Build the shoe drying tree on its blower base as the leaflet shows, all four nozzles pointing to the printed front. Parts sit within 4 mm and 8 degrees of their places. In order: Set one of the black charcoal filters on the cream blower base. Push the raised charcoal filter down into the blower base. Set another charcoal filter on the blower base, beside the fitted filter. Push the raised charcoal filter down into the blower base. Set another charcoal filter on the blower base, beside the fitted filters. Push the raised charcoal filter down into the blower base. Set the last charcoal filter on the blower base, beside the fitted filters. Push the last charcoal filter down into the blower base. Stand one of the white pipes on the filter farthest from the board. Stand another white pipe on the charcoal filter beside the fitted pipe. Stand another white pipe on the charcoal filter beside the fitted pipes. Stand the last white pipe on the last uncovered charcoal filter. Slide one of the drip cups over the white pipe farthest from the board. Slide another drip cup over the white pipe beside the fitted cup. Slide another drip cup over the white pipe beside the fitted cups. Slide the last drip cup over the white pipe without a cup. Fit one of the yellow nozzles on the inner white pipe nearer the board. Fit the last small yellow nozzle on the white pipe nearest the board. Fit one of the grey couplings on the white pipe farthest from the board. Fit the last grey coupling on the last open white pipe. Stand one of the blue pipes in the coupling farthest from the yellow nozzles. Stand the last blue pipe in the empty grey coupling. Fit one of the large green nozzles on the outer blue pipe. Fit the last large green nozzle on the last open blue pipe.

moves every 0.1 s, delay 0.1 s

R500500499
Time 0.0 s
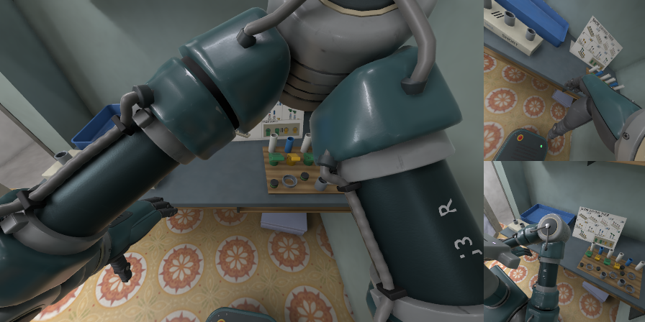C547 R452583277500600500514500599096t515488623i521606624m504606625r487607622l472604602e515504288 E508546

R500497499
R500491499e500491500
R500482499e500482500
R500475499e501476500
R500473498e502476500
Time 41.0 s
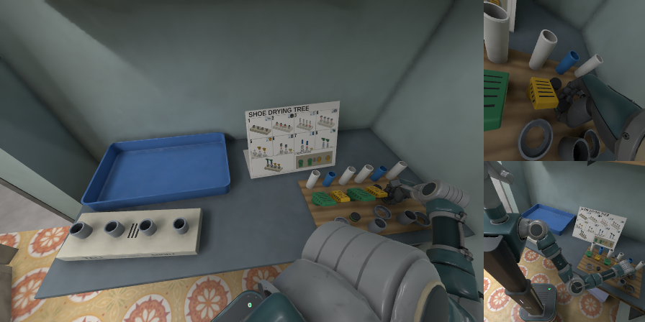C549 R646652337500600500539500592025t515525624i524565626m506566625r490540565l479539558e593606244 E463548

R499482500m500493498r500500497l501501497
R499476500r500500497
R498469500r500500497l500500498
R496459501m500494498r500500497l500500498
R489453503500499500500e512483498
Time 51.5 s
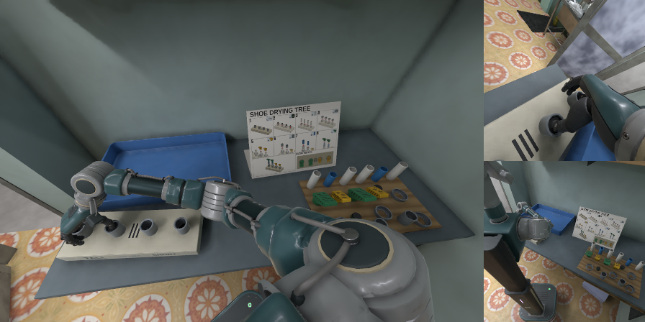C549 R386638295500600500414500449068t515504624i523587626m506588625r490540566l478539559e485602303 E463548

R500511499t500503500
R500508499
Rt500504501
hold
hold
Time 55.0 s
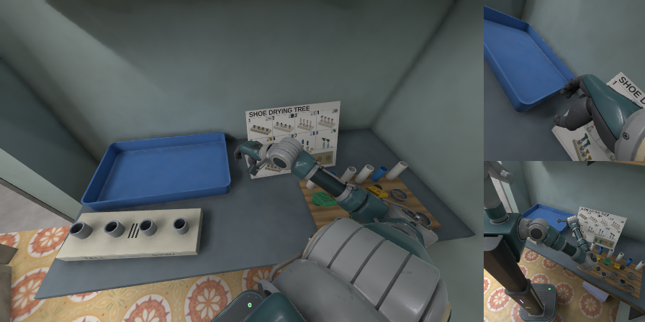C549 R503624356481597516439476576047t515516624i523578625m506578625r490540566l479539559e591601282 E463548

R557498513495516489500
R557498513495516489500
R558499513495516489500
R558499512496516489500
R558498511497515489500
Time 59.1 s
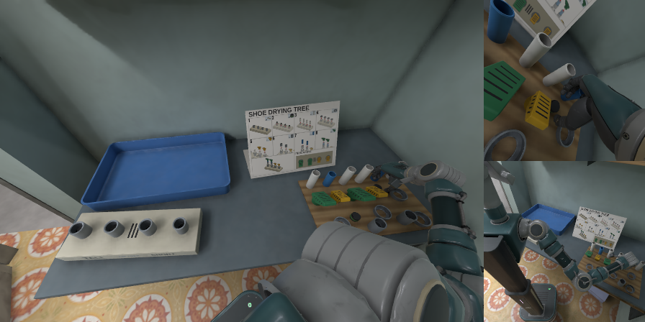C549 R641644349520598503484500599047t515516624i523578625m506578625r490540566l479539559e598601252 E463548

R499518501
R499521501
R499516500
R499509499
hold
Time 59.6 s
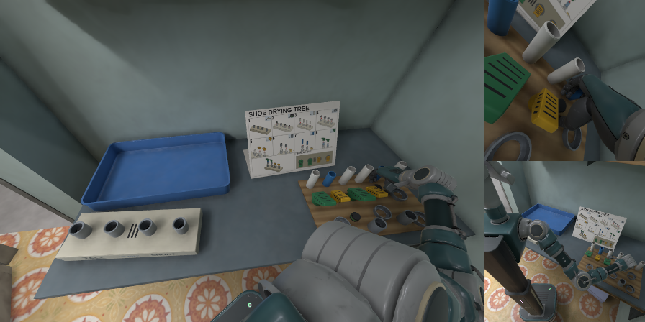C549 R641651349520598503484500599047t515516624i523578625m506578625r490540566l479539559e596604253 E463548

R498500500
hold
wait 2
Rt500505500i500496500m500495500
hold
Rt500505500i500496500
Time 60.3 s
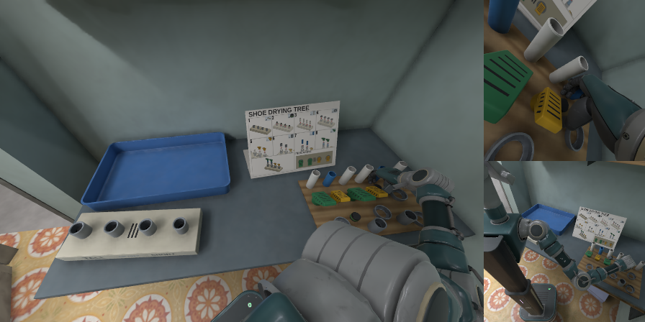C549 R641652349520598503484500599042t515518624i523576625m506576625r490540566l479539559e596604253 E463548

Rt500504500i500496500m500496500
Rt500504500i500496500m500496500
Rt500504500i500496500m500496500
Rt500504500i500496500m500496500
Rt500504500i500496500m500496500
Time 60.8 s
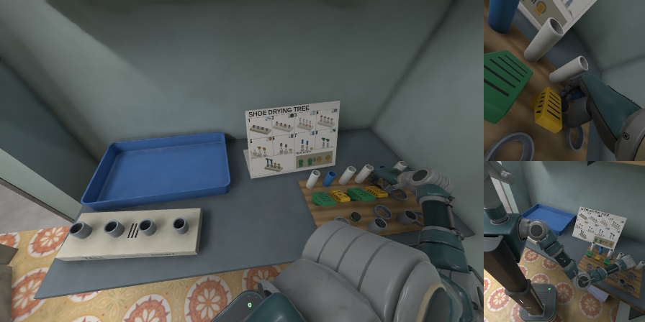C549 R641652349520598503484500599031t515524624i523570625m506570625r490540566l479539559e596604253 E463548

Rt500504500i500496500m500496500
Rt500499500i500496500m500501500
Rt500504499i500499500m500499499
Rt500510497i500498499m500496498r500500498l500500499
Rt501515496i499496498m500494498r500500497l500500497
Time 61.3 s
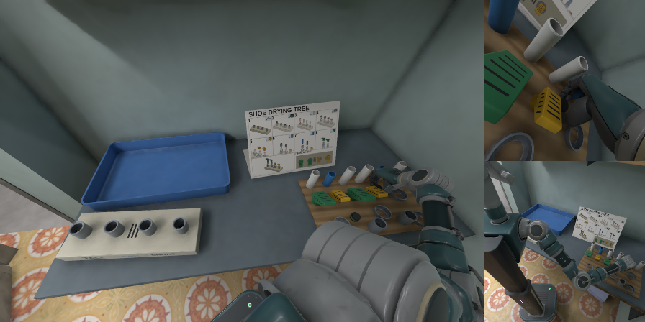C549 R641652349520598503484500599027t515525624i524566626m506568625r490540566l479539559e596604253 E463548

Rt501510498i499496499m500495499
R499496500r500500497l501500497
R499489500r500500497
R499482500m500494498r500500497l500501498e506491499
R499477500t501510498i500495499r500500497l500500498
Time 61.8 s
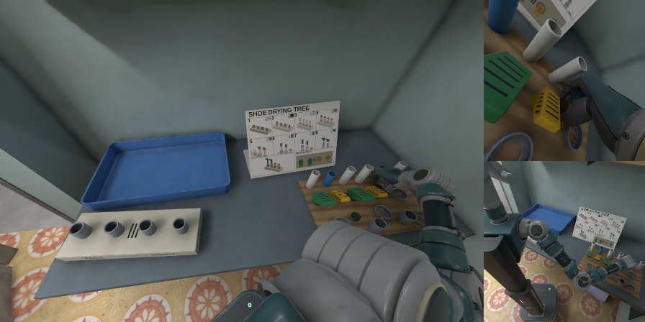C549 R641651349520598503484500599025t515527624i523567625m506568625r490540562l479540555e596603253 E463548

R499470500r500500497l500500498
R498461500l500501498
R492453501t500511497r500501498l500501498
R483449502501499500500
R470453505501498501500
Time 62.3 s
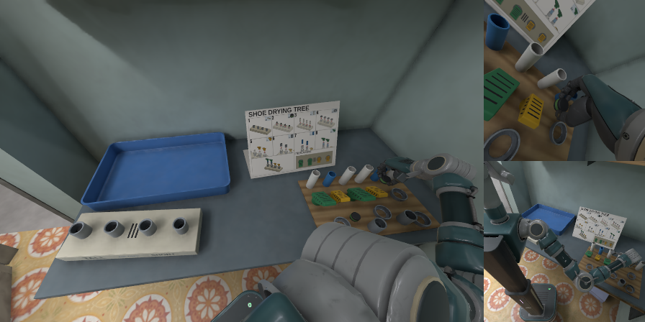C549 R640635349520598503484500599025t516527624i524566625m506568625r490540558l479541552e600598251 E463548

R458462507501497501500t501511497i499495498m500494498r499501499l500501499
R449474508501495501500t501513497i499494498m500493498
R444483508502494502500
R441491509503493503500r500501499
R441496509503492503500
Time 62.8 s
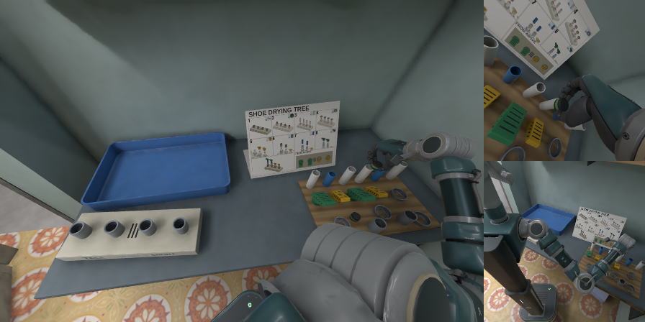C549 R619618352519598507477497597025t515527624i524566625m506567625r490541557l478542551e601596249 E463548

R441499509503491503500
R441500509503492503500
R441500509504492502500
R441500508504492502500
R441501508504492502500
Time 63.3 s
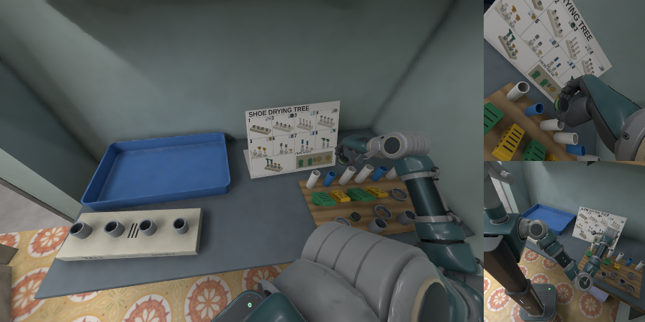C549 R587617357513598516463490592025t515527624i524566625m506567625r490542556l478542551e598601252 E463548

R440501507504492503500
R440501506504491502500e496504513
R440501505503491502500
R440500504503492501500
R440500502503492501500
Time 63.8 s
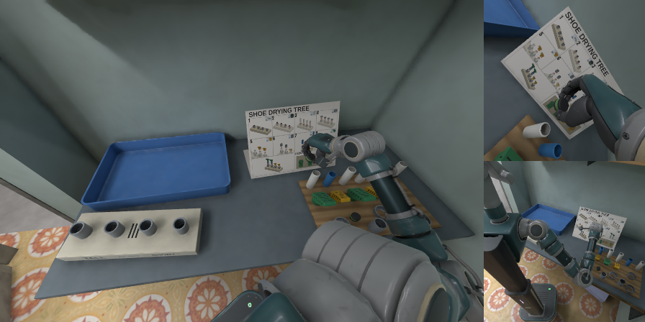C549 R558618361507597523451483585025t515527624i524566625m506567625r490542556l478542551e595604259 E463548

R440500501503492501500
R440501500502492500500
R440501499501492500500
R440500498501492499500
R440500496500492499500
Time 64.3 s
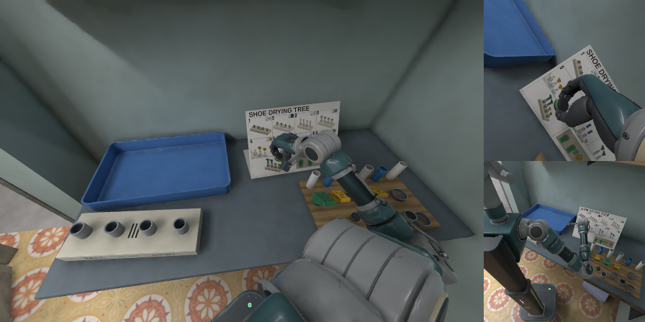C549 R528619361504596527440481577025t515527624i524566625m506567625r490542556l478542551e591605273 E463548

R439500495500491498500
R439500493499491498500
R439500492499492498500
R439500490499492498500
R439501489498491497500
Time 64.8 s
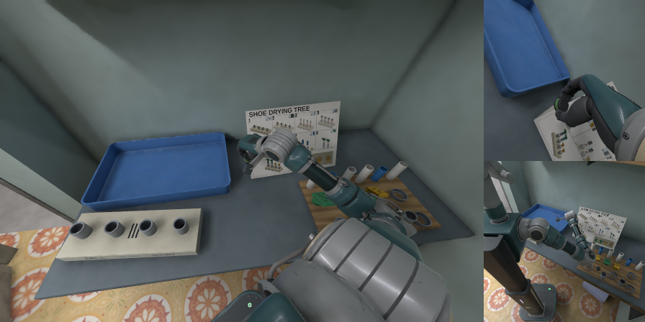C549 R501619359504596527430484570025t515527624i524566625m506567625r490542556l478542551e583605290 E463548

R440500487498491497500
R441500485498491497500
R441500483498492497500
R442500482497492497500
R443499480497492497500
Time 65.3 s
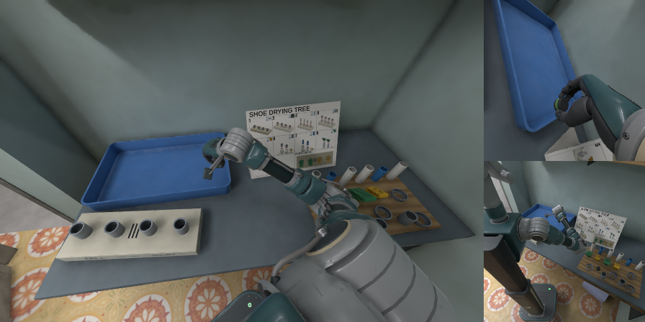C549 R472620353507597524420491559025t515527624i524566625m506567625r490542556l478542551e560610306 E463548

R444499478498491497500
R445499474498492498500
R448500471498493498500
R451500466498494499500t502513497m500492497r500501499
R455499461498494499500
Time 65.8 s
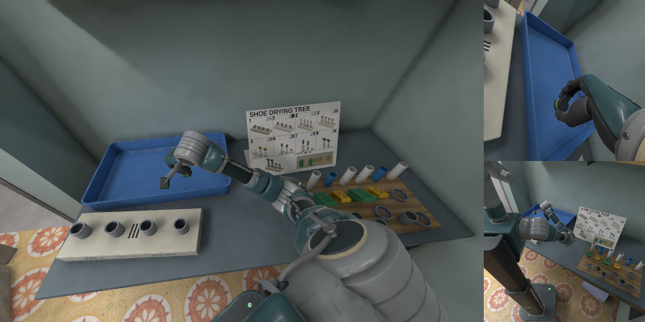C549 R445620342509598520413498549025t515527624i524566625m506567625r490542556l478542551e533613311 E463548

R462499455499496499500
R470499449499498499500
R477500446500499500500
R482499447
R485501453e481501493
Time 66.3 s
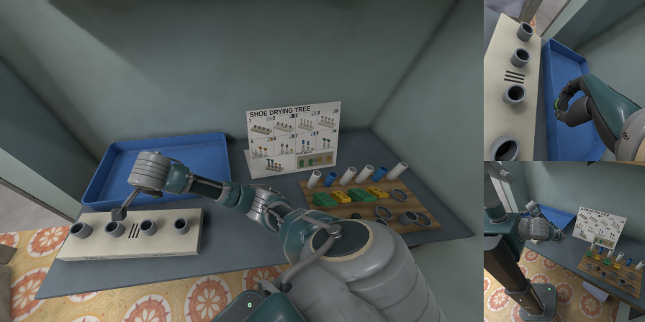C549 R427621319509598519410500543025t517527624i524566625m507567625r490543556l478542551e514616306 E463548

R488505460e486497499
R491510471e494494505
R495516483e501497504
R498515493499500500500e505499503
Re504501500
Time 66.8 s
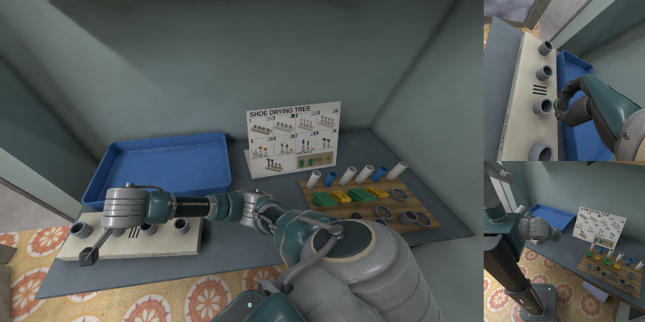C549 R422624303509598520410499543025t517527624i524566625m507567625r490543556l478542551e509615305 E463548

hold
Rt500513497
hold
hold
hold
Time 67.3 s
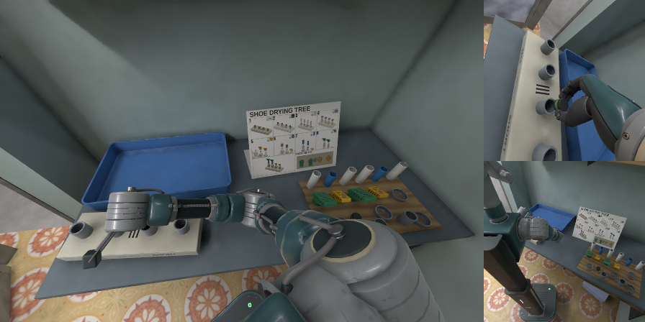C549 R422626302509598519410500543025t516527624i524566625m507567625r490543556l478542551e510615305 E463548

hold
R501500498
hold
R501500498
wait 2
R499505498
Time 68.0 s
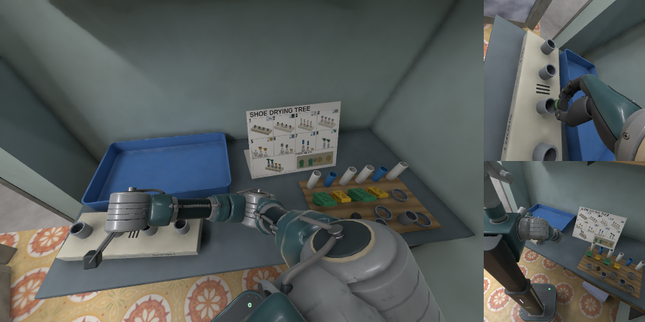C549 R422627302509598519410500543025t516527624i524566625m507567625r490543556l478542551e510616305 E463548

R499509497500500499500
R499512497
R499511497
R500511498
R500509498t499514497
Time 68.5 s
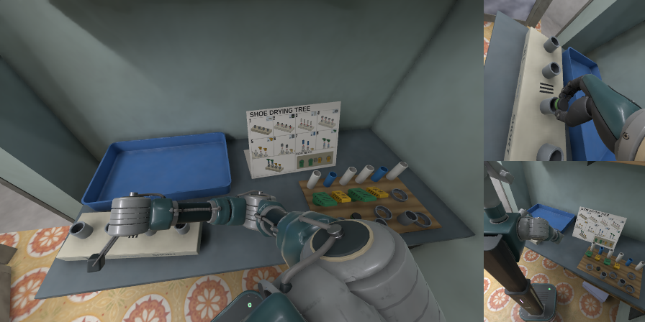C549 R422632301510598518410501543025t516527624i524566625m507567625r490543556l478542551e511617303 E463548

R500507499
R499505499
R500504499
R500503498
hold
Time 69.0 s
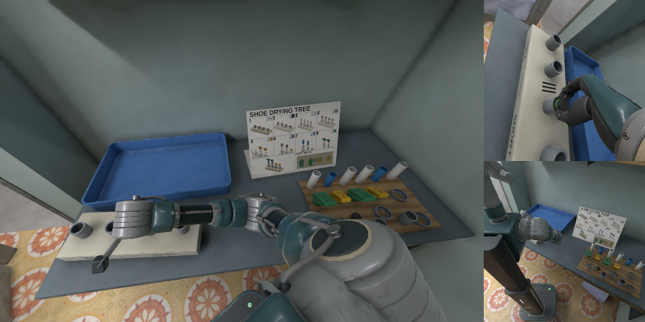C549 R422634301509598518410501543024t515527625i524566625m507567625r490543556l478542551e512618303 E463548

hold
Rt501507499i499497500m500496499
Rt500501500i501500500m500499500
Rt500499500i500501500m500501500
Rt500499500i500502500m500502500
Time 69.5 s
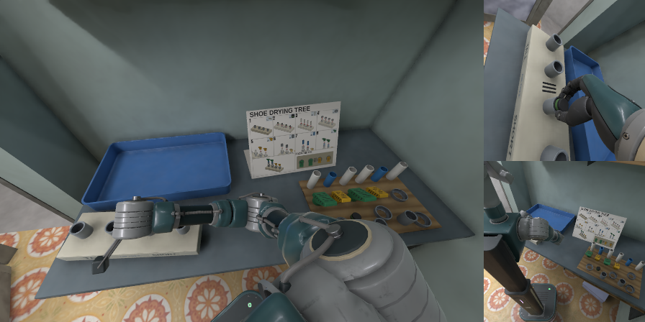C549 R422634301509598519410500543026t515526625i524566625m507568625r490543556l478542551e512618303 E463548

Rt500498500i500503500m500502500
Rt500498500i500504500m500503500
Rt500491499i500510500m500508500r500499504l500499503
Rt500487499i500517500m500513500r500499503
Rt500484499i500519500m500516500r500498507l501498506
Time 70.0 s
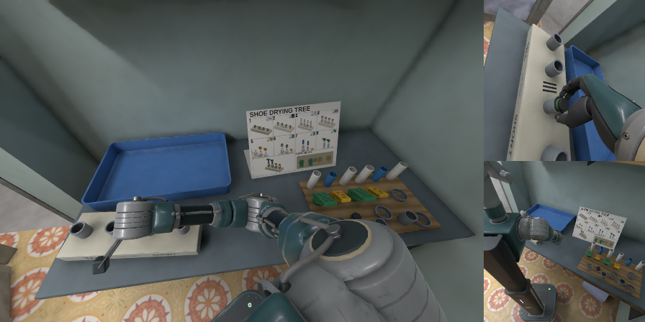C549 R422635301510598518410501543040t515520625i524574625m507575625r490542558l478541552e513618302 E463548

Ri500511500m500510500r500499504l500499503
Ri500503500l500500503
Rr500500502l500500502
hold
Rr500500502
Rr500500502l500500501
hold
R500495499499500500500
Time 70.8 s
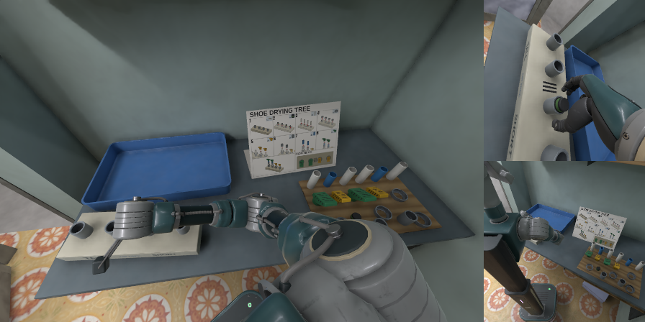C549 R422635301510598518410501543066t515506624i524588625m507587625r490541565l478540558e513618302 E463548

R500487500497500502500
R496481502494500503500l501499501
R490482505492500504500
R483489508492500504500
R480496510492500505500
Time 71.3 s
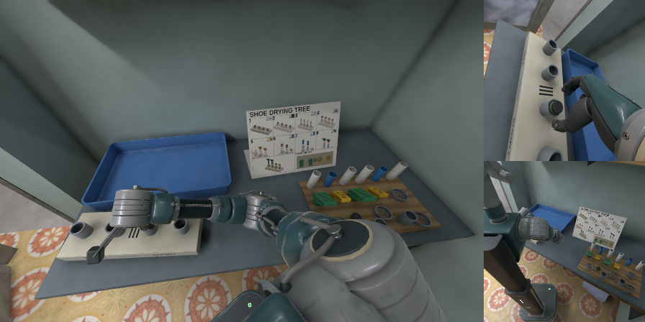C549 R419628303505599510410501543066t515506624i524588625m507587625r490541566l479539560e510616304 E463548

R482503509493500504500
R488509506494500503500
R494514503
R498515500
R499516499t500500501
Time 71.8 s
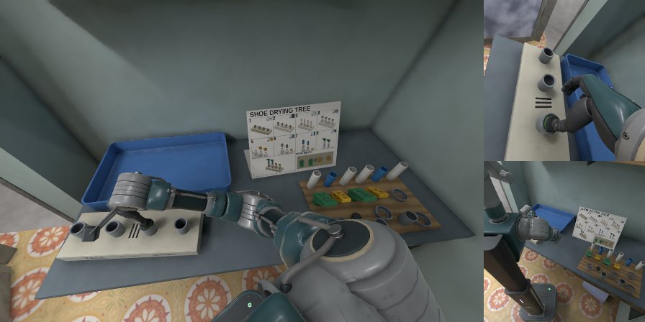C549 R413632306501600500410500543067t515505624i524588625m507587625r490541566l479539560e509617302 E463548

R500518499
R500519499
R500518499t501502500
R500515499
R501513498
